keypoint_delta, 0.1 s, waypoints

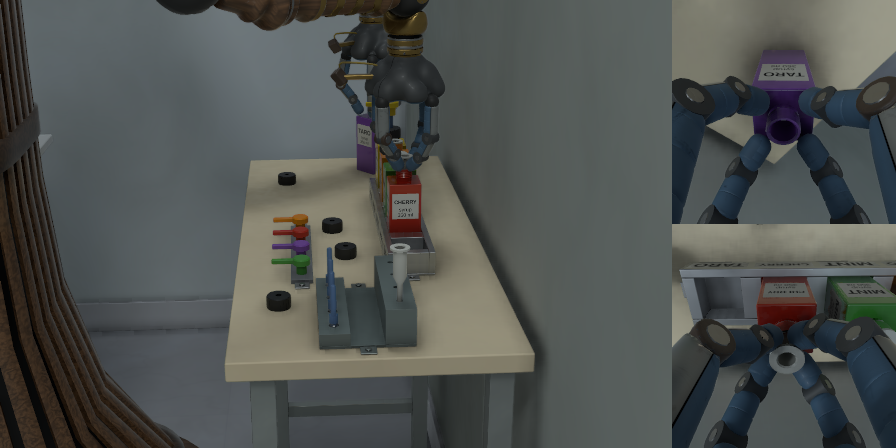R 109 491 1696, 0 100 2, 68 -1 73, 15, tips 0 -15 179, 18 0 179, 0 20 179, -17 0 179. L 73 513 2179, 0 100 0, -100 0 7, 40, tips 0 30 179, 30 0 179, 0 -30 179, -30 0 179. Base. Camera 656, 0 34 94, 100 1 0

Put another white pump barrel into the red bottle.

R499500501499500493505501499t500498500i501500500m500502500r499500500 L500499499496501501505501500t500501500i501500500m500500500r500500500 B500500500
